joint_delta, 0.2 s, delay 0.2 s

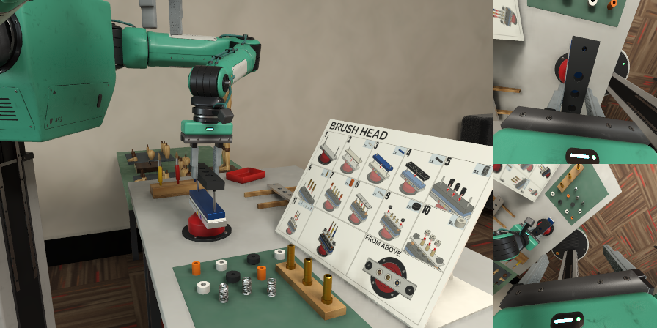R joints 98 38 -59 123 -63 115 -87, 396 -153 453, 0 0 -100, 0 -100 0, 110. L joints 88 30 -103 125 83 -77 35, 400 60 146, -6 -3 -100, -87 -48 7, 40. Torso joints 686. Base. Camera 632 -796 381, -15 96 -24, 99 15 -1

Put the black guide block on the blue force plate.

R501499500498501501499500 L496480465505438503540490 T499 B500500500
